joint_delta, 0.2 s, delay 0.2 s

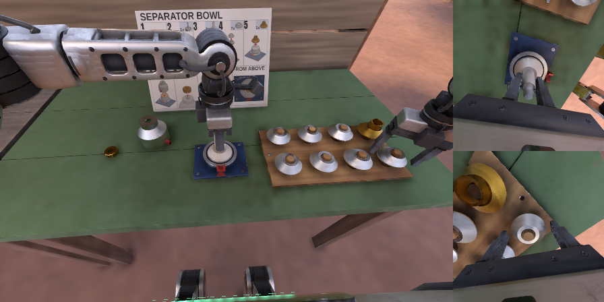R joints 100 83 -111 98 -91 78 -135, 382 -463 48, 0 0 -100, -50 -87 0, 86. L joints 92 15 -96 94 -88 85 -8, 418 2 87, 0 0 -100, -100 -6 0, 29. Torso joints 379. Base. Head -3 52. Camera 115 -3 425, 62 -3 -78, -4 -100 0

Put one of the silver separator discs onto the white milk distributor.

R505502505503501509501473 L504500503501505505503508 B500500500 E500500
